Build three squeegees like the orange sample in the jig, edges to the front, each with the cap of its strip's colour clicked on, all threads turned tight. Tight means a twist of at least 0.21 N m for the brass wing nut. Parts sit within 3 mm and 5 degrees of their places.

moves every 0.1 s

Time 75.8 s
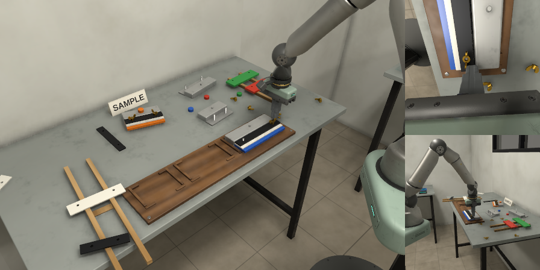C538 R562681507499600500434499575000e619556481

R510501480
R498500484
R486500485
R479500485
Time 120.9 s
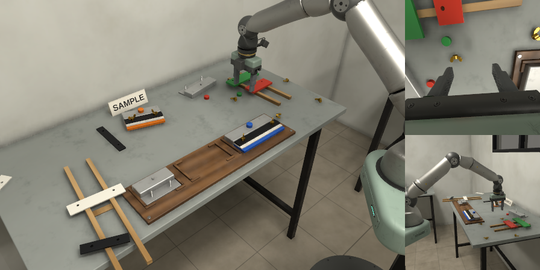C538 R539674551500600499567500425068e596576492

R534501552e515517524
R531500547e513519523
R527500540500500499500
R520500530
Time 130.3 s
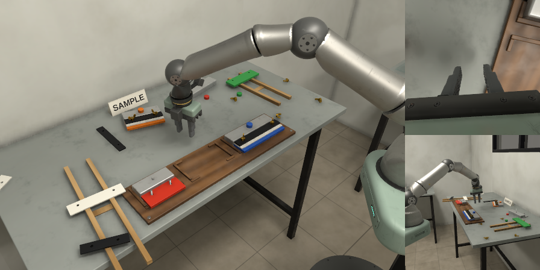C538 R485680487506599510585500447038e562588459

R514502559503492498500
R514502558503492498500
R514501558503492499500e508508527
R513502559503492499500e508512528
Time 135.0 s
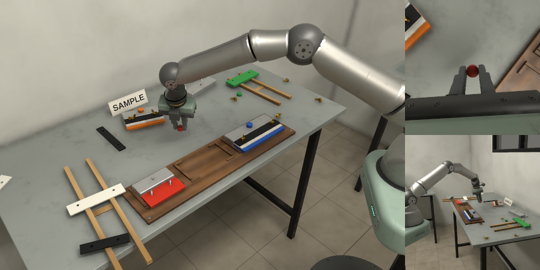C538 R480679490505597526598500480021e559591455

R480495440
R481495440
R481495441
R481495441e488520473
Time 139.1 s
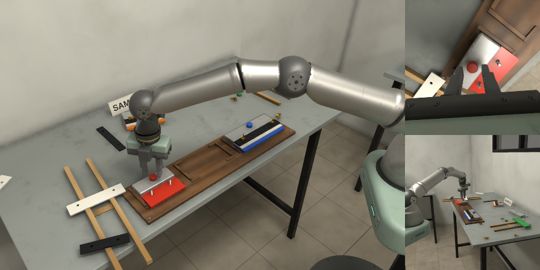C538 R462680435500600500598500480032e551604439

hold
R500500500500500500468
hold
hold
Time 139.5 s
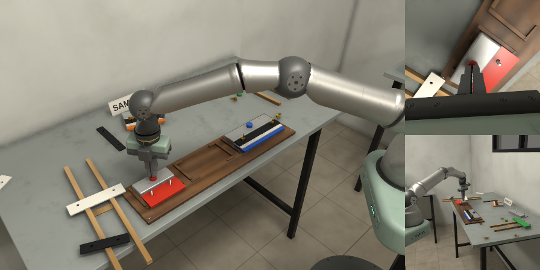C538 R462680435500600500598500480000e551604439

hold
R500502500
R500505500
R500506500
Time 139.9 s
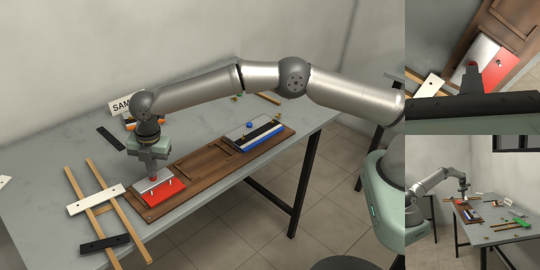C538 R462680435500600500598500480000e551604439

hold
hold
R500504500
R500507500
R500510500
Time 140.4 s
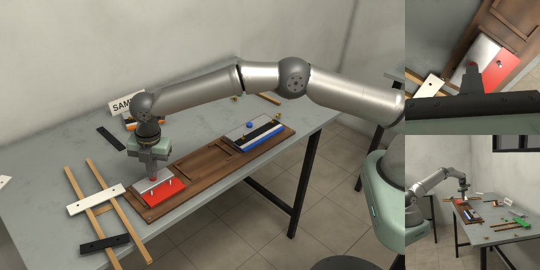C538 R462681435500600500598500480000e550604439

R500512500
R500514500
R500516500
R500517500
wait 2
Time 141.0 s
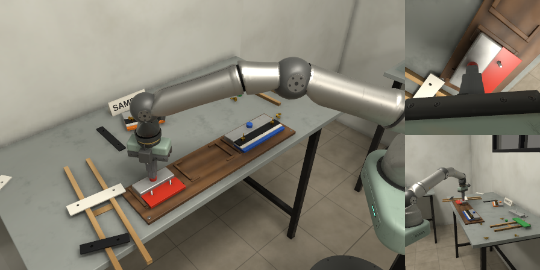C538 R462682435499600500598501480000e550604439

R500511500
R500506500
R500501500
R500496500
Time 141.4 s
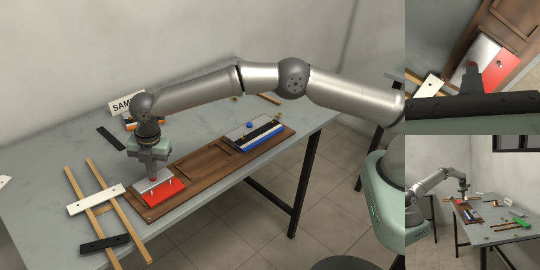C538 R462681435500600500598500480000e550604439

R500490501
R501485505500499501500
R505485519502496500500
R508487534503493499500
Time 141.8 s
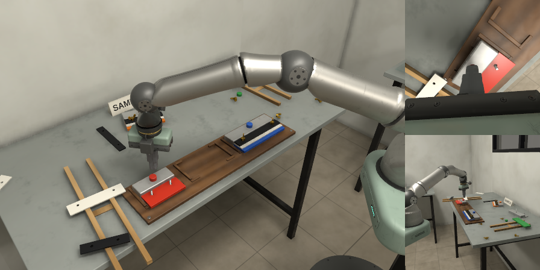C538 R463675441500600502599500484000e552601440

R511494549504491499500
R512499558505488500500e510487529
R513501561506487500500
R513501561506488500500
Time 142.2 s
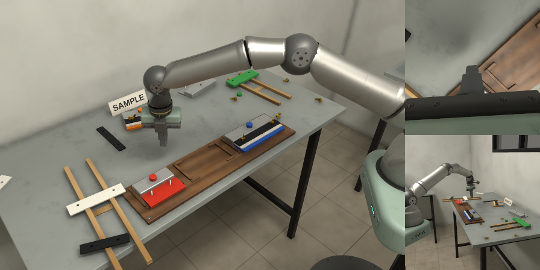C538 R469675466499600510600500502000e556595452

R513501560505488500500
R513501561505488500500
R513501561506488501500
R512501561506487501500
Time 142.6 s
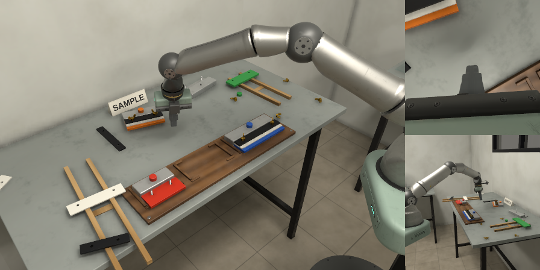C538 R475675493496598517598500521000e561592462

R513501561505487501500e513499528
R512501561505488502500e514501529
R512501560506488502500e514502527
R512501559506488502500
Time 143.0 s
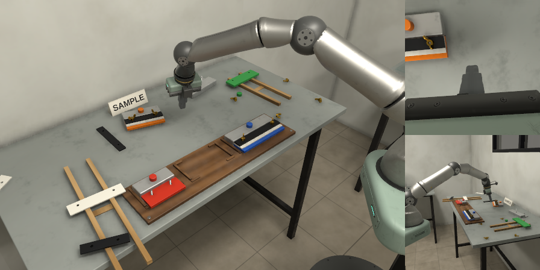C538 R480676520490597524592500540000e567592475

R512501560505488502500
R512501560505488502500
R512500560505488503500
R512500560505488503500
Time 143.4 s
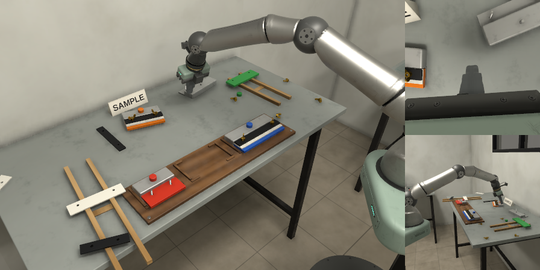C538 R486676547481594528583500556000e573597487

R511500559504488503500
R510501555504488504500
R510501547504490503500
R508500537503492502500
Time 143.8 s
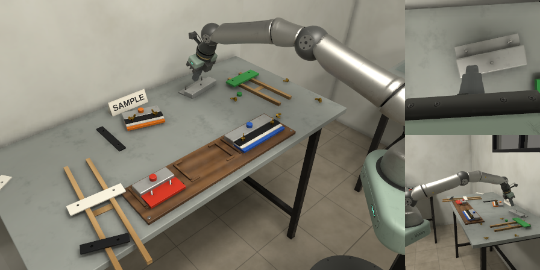C538 R490676570472592529572500569000e578607497

R504501524502495502500
R503501515501497502500
R500500507
R500500502
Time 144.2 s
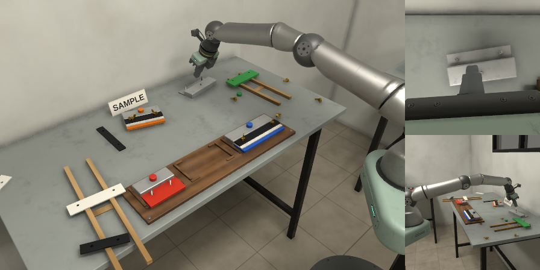C538 R491676576469591529569501572000e578614500

hold
hold
R500507500500500499500
R500514500
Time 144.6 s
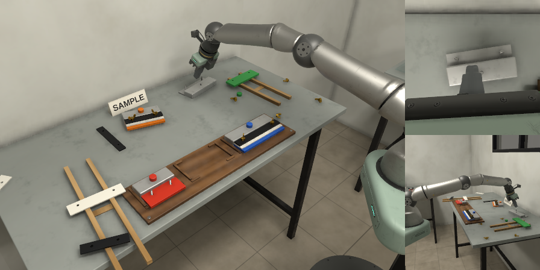C538 R491678575470591529569500572000e578615500

R500521499499500499500
R500522499
R499518499
R500512499
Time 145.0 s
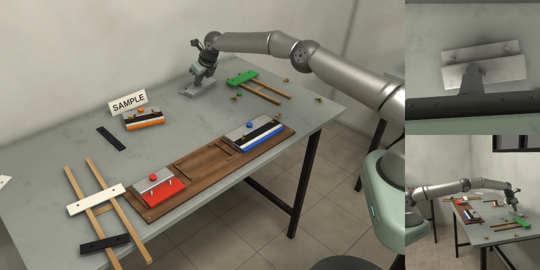C538 R491686575471591528569500572000e577619501

R500505500
R500503499
R501503496
R503503492499500499500
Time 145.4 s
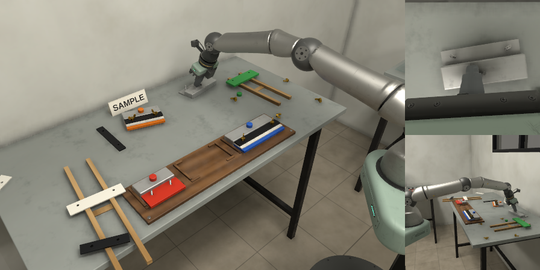C538 R492687574470591529569500572000e578618501

R506503485
R509503479499500498500e512470501
R512504475498500498500
R511504472
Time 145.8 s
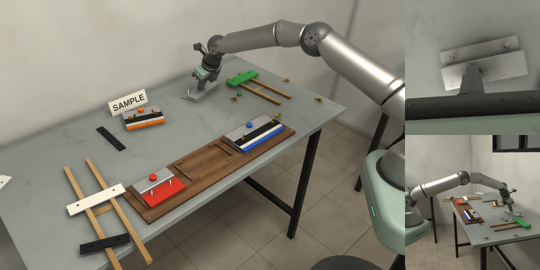C538 R495687565472592528570500572000e582606501

R512504471498500498500
R512504471
R512504472498500498500
R512504472497500498500
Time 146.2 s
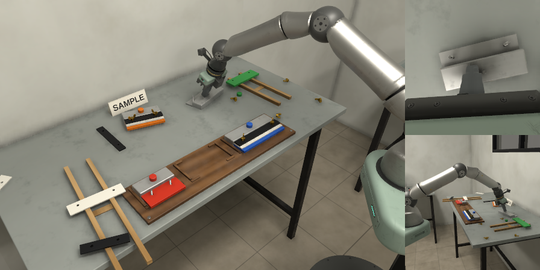C538 R500687553473593526570500572000e585593497

R510504475498500498500
R509503479498500498500
R506503485
R504503491
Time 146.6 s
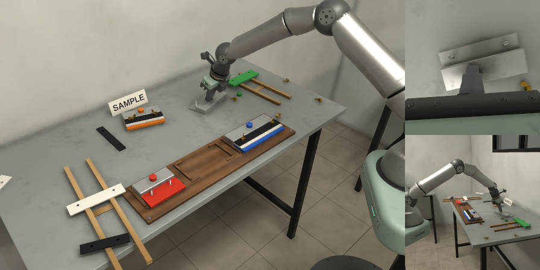C538 R503687546474594524570500572000e587587494

R502503495
hold
hold
R501497499499501499500
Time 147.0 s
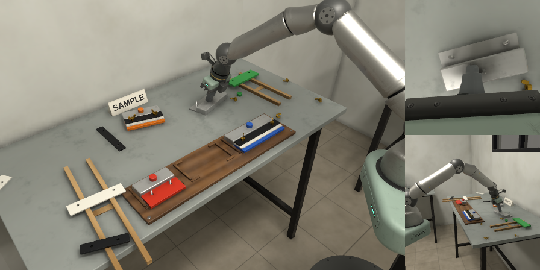C538 R504687545475594524570500572000e587586493

R501490499499503499540
R501483502498511498540
R502483504496521497540
R503489505494529496526
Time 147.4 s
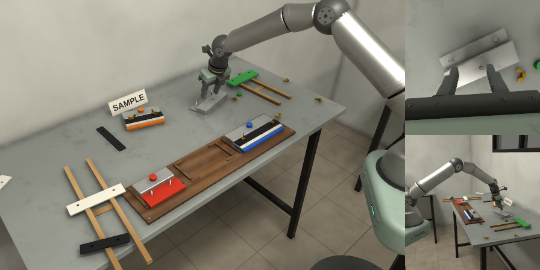C538 R504680546484596524584501554062e585585490

R504493506493533496500
R504495506493534497500
R503495505492534498500e489520503
R503495505492534500500
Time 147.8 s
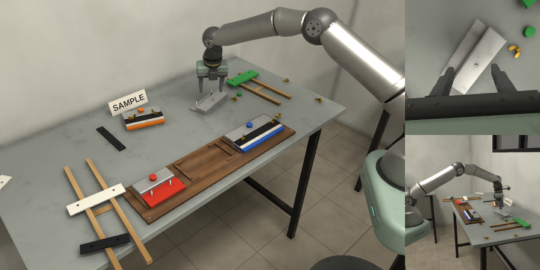C538 R506678548498598518599500510065e578592489

R503495505492534500500
R502494503492533501500
R500495504493532502500
R501496505494529503500
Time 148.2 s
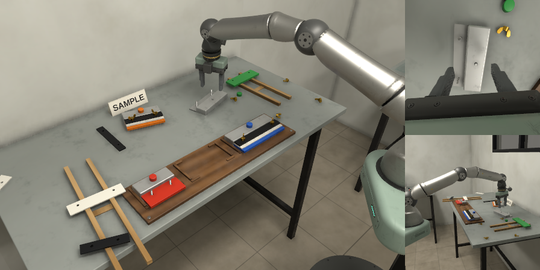C538 R507675550502600505589500455065e575601492

R500497503495524503500
R501497502497517502500
R500498501498510501500
R500499501499504501500
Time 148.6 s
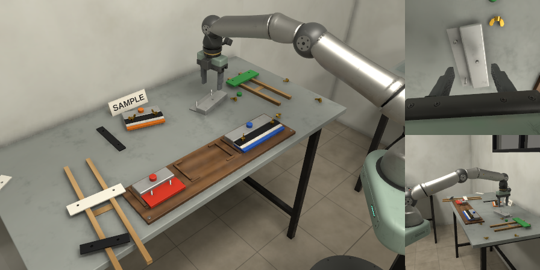C538 R507674551500600500577500436065e575603493

hold
R500500500500500500500
hold
hold
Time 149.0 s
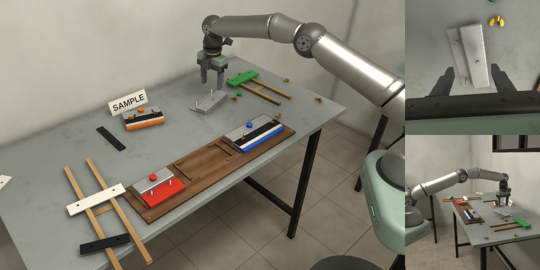C538 R507674551500600500576500435065e576604493

R500505499500499500500
R501511497500497500500
R501520494500495500500
R502526493500493500500
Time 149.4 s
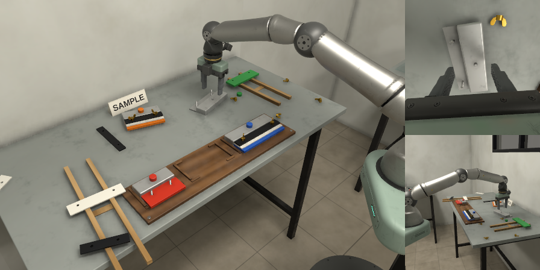C538 R507681549500600500580500440065e576603493

R501527494500494500500
R501524497
R500518498500499500500
R500512499
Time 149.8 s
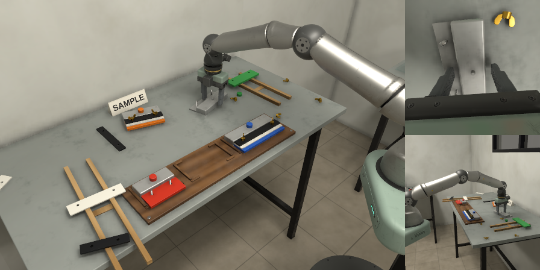C538 R507690548500600500582500443065e575605494

R500505500
hold
hold
R500500500500500500460
R500500500500500500460
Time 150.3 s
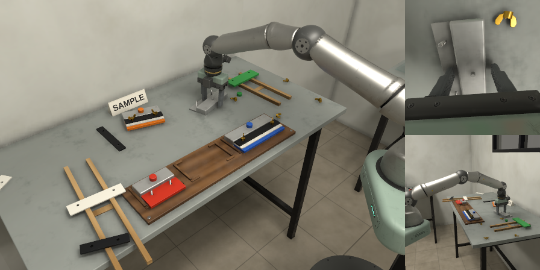C538 R508691548500600500582500443056e575606494

R500500500500500500460
R500500500500500500490
R500500500500500500490
R500500500500500500490
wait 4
R500493500
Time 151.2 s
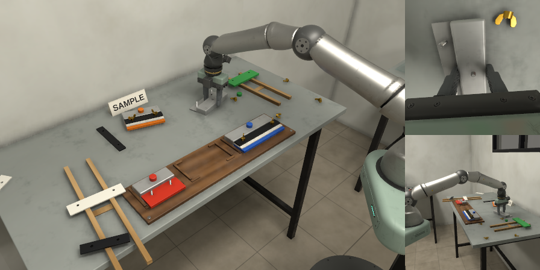C538 R508691548500600500582500443047e575605494

R500485499500499500500
R499475495500495500500
R498470488500489500500
R497476478500479500500e508474493
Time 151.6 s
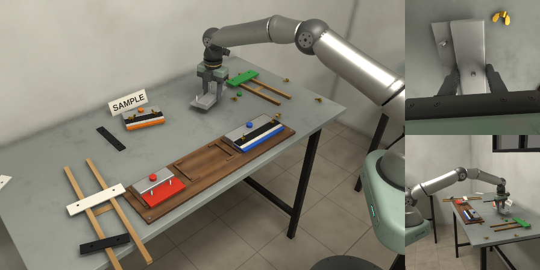C538 R507682545500600500587500451047e576599492

R496487470500471500500
R496496467500467500500
R496499465500466500500
R496499465500466500500
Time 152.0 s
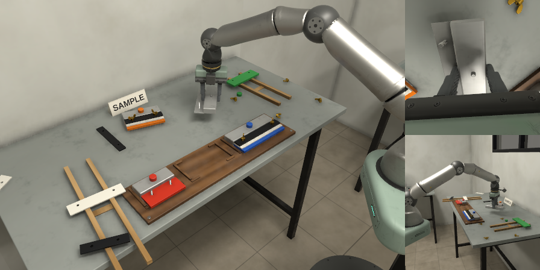C538 R505679531500600500600500497047e579589488

R495499465500466500500
R495499464500466500500
R496499464500466500500e504490495
R496499465500466499500e504492496
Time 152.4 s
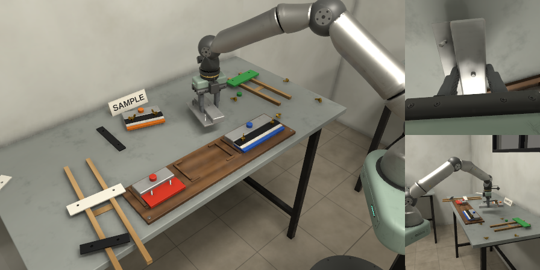C538 R503678517500600500590500543047e581583484

R496499466500466499500
R495499465500466500500
R496499465500466500500
R496499465499466500500
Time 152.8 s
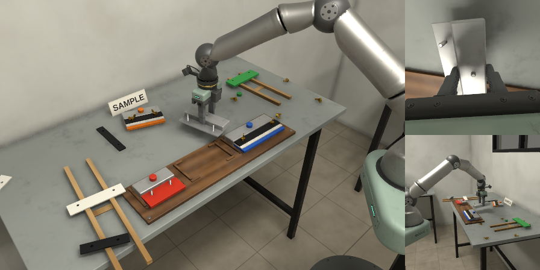C538 R502678502500600500556500583047e581580482

R495499465499466500500
R496499465500466500500
R496500465500466500500e498499497
R496500466500466500500e498501498
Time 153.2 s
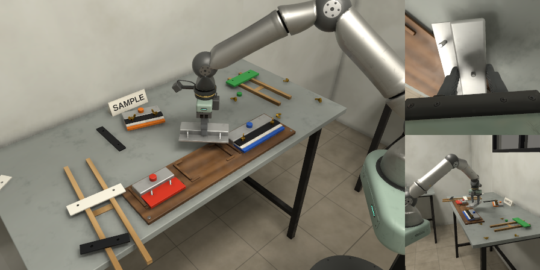C538 R499678484500600500500500600047e580579480

R496500466500466500500e497502497
R496499466500467500500e496502496
R496499468500470500500e494502496
R497504474500475500500
